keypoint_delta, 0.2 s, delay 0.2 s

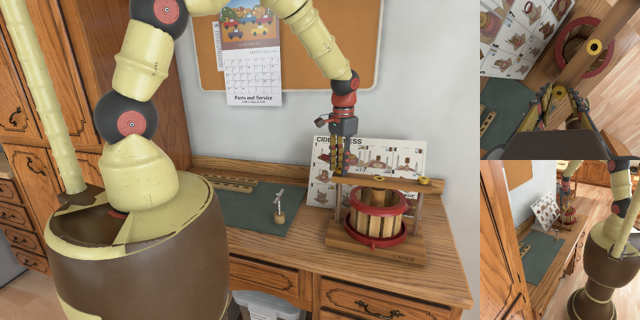R 299 438 901, 0 100 0, 27 0 -96, 35. Base. Camera 699, -4 39 92, 100 9 0

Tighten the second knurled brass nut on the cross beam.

R493500504500500500500500500 B500500500
